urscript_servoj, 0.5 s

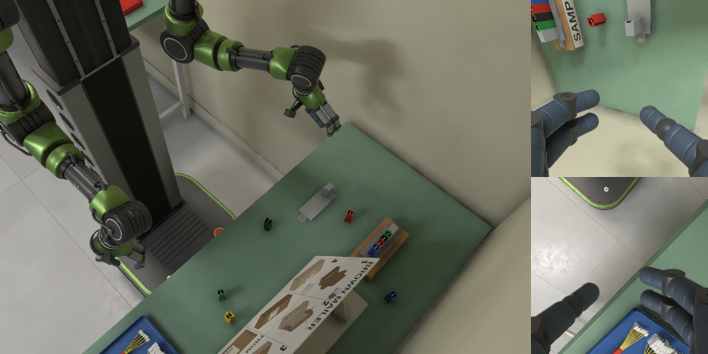R joints -1 -22 108 -26 -112 -49, 278 -255 903, 5 5 -100, 70 72 7, 35, tips 0 -27 145, 12 26 147, -12 26 147. L joints 16 -14 121 -19 -110 -27, 411 351 1018, 52 16 -84, -85 23 -48, 36, tips 0 27 145, 12 -26 146, -12 -26 146. Torso joints 808. Base. Camera 799 -335 2019, -34 39 -86, 73 69 2
servoj([-0.0258, -0.3792, 1.8919, -0.4609, -1.9518, -0.8502]) # right
rq_move(183) # right
set_thumb([0.000, -0.027, 0.145]) # right
set_index([0.012, 0.026, 0.147]) # right
set_middle([-0.012, 0.026, 0.147]) # right
servoj([0.2764, -0.2411, 2.1042, -0.3276, -1.9172, -0.4785]) # left
rq_move(183) # left
set_thumb([0.000, 0.027, 0.145]) # left
set_index([0.012, -0.026, 0.146]) # left
set_middle([-0.012, -0.026, 0.146]) # left
set_torso([0.808])
set_base([0.000, 0.000, 0.0000])

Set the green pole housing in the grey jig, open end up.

servoj([-0.0231, -0.3827, 1.8951, -0.4611, -1.9492, -0.8522]) # right
set_index([0.012, 0.025, 0.146]) # right
set_middle([-0.012, 0.025, 0.146]) # right
servoj([0.2754, -0.2452, 2.1095, -0.3279, -1.9173, -0.4775]) # left
rq_move(182) # left
set_base([0.122, 0.075, -0.0020])
